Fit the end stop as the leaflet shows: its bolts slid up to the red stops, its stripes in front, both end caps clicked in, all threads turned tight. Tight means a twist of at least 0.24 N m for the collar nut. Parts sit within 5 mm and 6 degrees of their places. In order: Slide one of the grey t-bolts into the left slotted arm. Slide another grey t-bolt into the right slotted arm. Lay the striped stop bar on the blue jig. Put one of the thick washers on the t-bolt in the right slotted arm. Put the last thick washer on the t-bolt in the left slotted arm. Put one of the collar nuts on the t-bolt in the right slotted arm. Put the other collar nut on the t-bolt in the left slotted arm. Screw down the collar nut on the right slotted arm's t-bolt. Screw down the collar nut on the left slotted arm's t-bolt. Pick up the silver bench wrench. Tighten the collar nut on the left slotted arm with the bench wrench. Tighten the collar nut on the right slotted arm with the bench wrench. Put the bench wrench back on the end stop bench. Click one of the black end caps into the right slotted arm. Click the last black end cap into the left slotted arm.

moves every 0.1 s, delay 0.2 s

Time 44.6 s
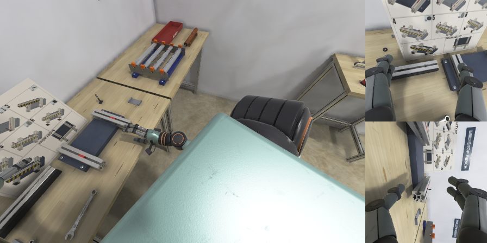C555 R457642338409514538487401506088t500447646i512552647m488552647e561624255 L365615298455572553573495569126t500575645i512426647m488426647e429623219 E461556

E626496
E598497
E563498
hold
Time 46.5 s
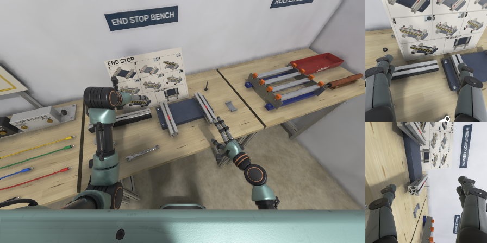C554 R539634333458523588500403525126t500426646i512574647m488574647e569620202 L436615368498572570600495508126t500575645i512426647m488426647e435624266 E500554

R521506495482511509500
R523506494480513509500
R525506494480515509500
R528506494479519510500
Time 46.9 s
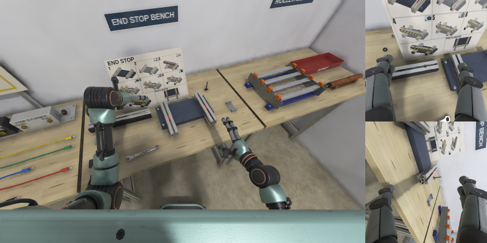C554 R548637331467541585516414548126t500425645i512574646m488574647e580617202 L436615367498572570600495508126t500575645i512426647m488426647e435624265 E500554

R531506493476522511500
R534506492475525512500
R535506491474528512500
R537506490473531511500
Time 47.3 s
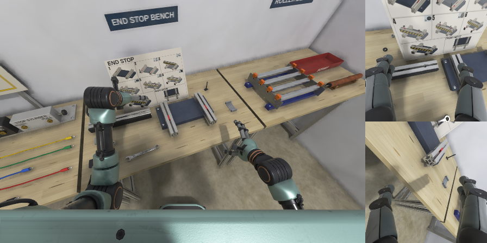C554 R561641328483563575544436564126t500425645i512574646m488574647e595614209 L436615367498572570600495508126t500575645i512426647m488426647e435624265 E500554

R537506489474532510500
R537506489475532510500
R538506489475533510500
R538505489476534509500
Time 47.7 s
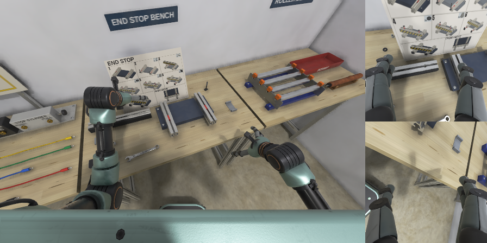C554 R574644324498584555574464557126t500425645i512574646m488574647e609608222 L436615367498572570600496508126t500575645i512426647m488426647e435624265 E500554

R538505489477534509500
R536504489478532509500
R535503489479530508500
R526503491484523506500
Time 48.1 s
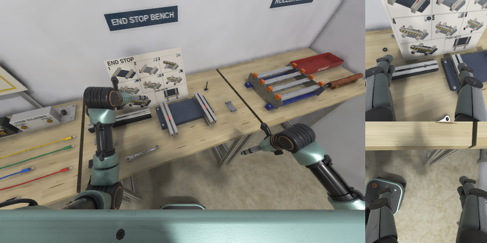C554 R591647319504597522597491522126t500425645i512574646m488574647e620599234 L436615367498572570600496508126t500575645i512426647m488426647e435624265 E500554

R518502494489517504500
R509500496495509501500
R503499498498503500500
hold
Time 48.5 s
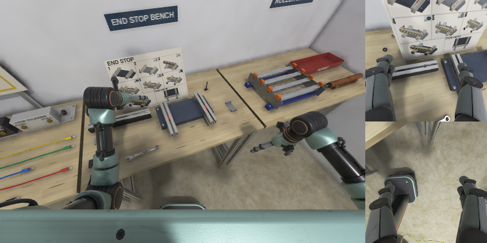C554 R601648316500600501600500491126t500425645i512574646m488574647e622596239 L436615367498572570600496508126t500575645i512426647m488426647e435624265 E500554

hold
hold
hold
hold
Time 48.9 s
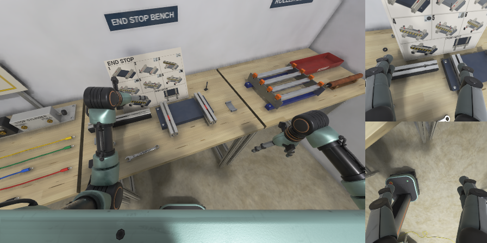C554 R601648316500600500600500492126t500425645i512574646m488574647e622596239 L436615367498572570600496508126t500575645i512426647m488426647e435624265 E500554

hold
B498496495
B496490487
B493482477
B490475468
B487468460
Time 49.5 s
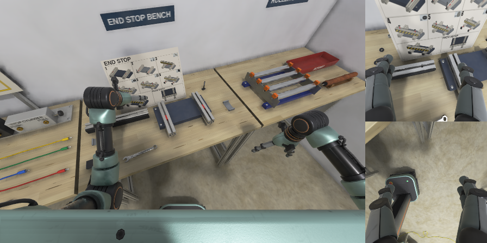C554 R602648315500600500600500492126t500425645i512574646m488574647e624596238 L436616367498572569600495507126t500575645i512426647m488426647e437624264 E500554

B484462452
B481457444
B479452438
B477448432
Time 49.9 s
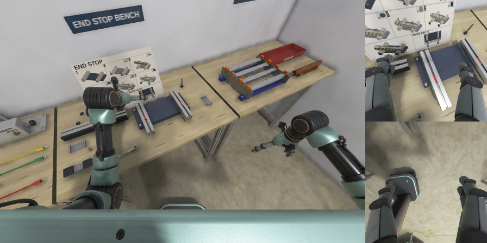C554 R601648315500600500600500492126t500425645i512574646m488574647e623596238 L436616367498572569600495508126t500575645i512426647m488426647e435624264 E500554

B474444427
B472441422
B471437417
B470436416
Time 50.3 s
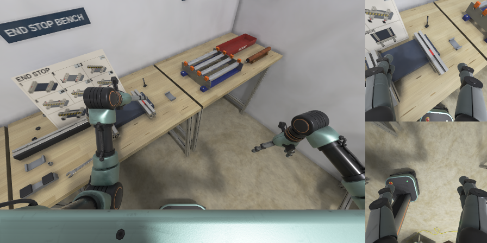C554 R601648315500600500600500492126t500425645i512574646m488574647e619596243 L436616367498572569600496508126t500575645i512426647m488426647e431624263 E500554

B469435414
B468433412
R499498497 B469434413
B471437417
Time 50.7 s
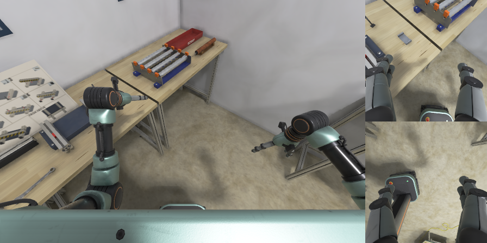C554 R601648315500600500600500492126t500425645i512574646m488574647e618596243 L436616367498572569600496508126t500575645i512426647m488426647e430624263 E500554

B472439420
B473441423
B474443426
B476449433
